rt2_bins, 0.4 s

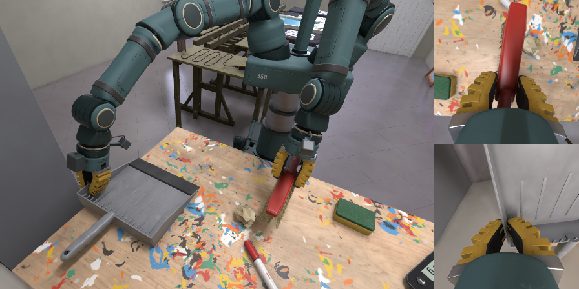R 736 -465 843, 33 -8 -94, 23 97 0, 1. L 612 4 915, 36 -10 -93, -26 -97 0, 31. Camera 1030 -90 1323, -75 -16 -64, -26 96 7

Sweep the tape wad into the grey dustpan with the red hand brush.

0 128 128 128 128 128 128 255 130 127 104 129 127 133 240
